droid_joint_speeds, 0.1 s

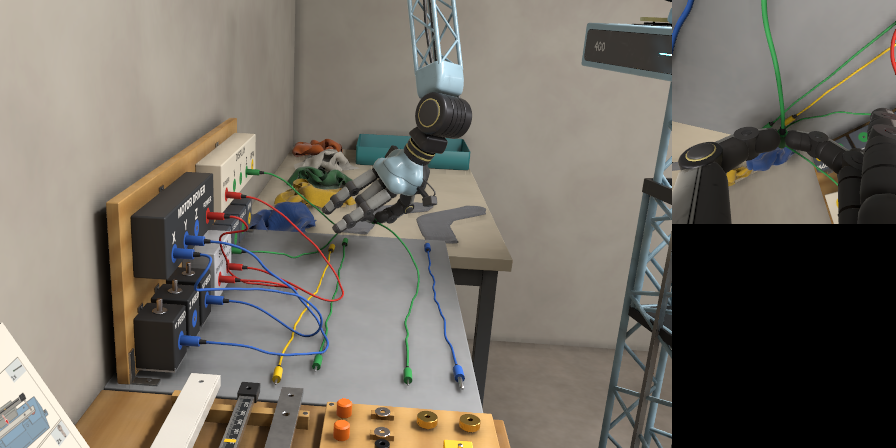R joints 46 70 23 129 27 -54 -90, 537 -237 94, 38 -35 -86, 87 45 20, 5, tips 0 -17 159, 30 110 169, 0 11 161, -30 101 174. Torso joints 838. Base. Camera 880 1143 529, -18 -94 -30, -98 18 4

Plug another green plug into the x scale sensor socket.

[0.08, -0.02, -0.05, -0.04, -0.69, 0.28, -0.16, 1.00, 0.000, 0.000, 0.000, 0.000, 0.000, 0.000, 0.000, -0.010, 0.000, 0.000, 0.000, 0.000, 0.000, 0.000, 0.000, 0.00]
